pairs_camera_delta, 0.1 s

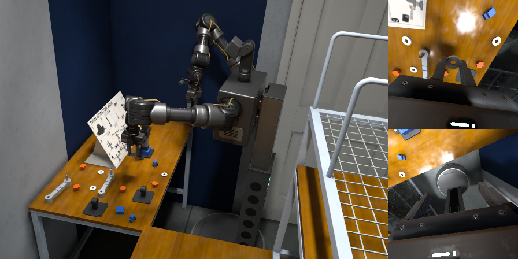R -11 -123 2059, -7 86 50, 33 -46 83, 110. L -313 124 1861, -7 86 50, 98 16 -13, 31. Base. Camera 2013, 7 -86 -50

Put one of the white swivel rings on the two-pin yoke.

R: position x=+0 y=+0 z=+0 rotation rx=-0.1 ry=+0.0 rz=+0.0 | L: position x=+12 y=-56 z=+40 rotation rx=+0.1 ry=-0.3 rz=-0.2 grip=-31 | base forward=+0 left=+0 turn_left=+0.0
